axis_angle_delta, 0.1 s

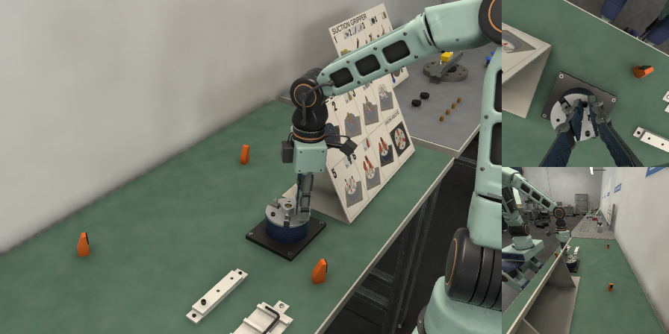R 411 -106 936, 0 1 -100, -65 76 0, 14. Base. Camera -5 614 1573, 51 -67 -54, -79 -61 0

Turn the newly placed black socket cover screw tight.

position: 0.0 0.0 -0.1; rotation: 0.11 0.03 0.99 0.5; gripper: 2.3
base: 0.0 0.0 0.0
